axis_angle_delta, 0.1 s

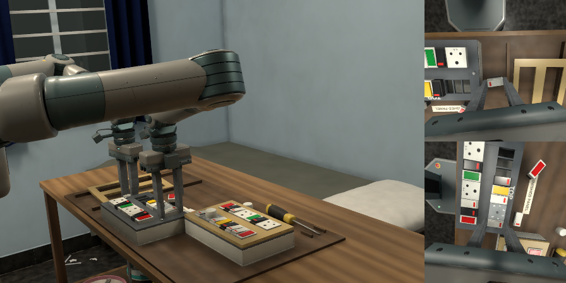R 508 -91 70, 1 0 -100, 100 -1 1, 44. L 508 167 44, 0 0 -100, -12 99 0, 44. Base. Camera -80 -1215 544, 53 81 -23, 83 -56 -6

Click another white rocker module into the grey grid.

right position: -0.1 0.0 -1.0; rotation: -0.01 1.00 -0.08 0.5; gripper: 3.5
left position: 0.1 0.0 -0.1; rotation: -0.07 1.00 0.05 0.1; gripper: 3.5
base: 0.0 0.0 0.0
